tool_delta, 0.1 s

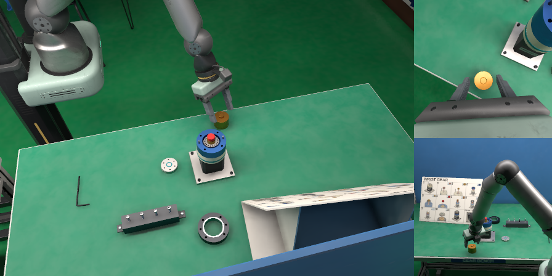R 31 772 692, 28 92 -28, -72 0 -70, 61. Camera 827, -1 79 61, 100 2 0

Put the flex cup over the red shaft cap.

R495500512
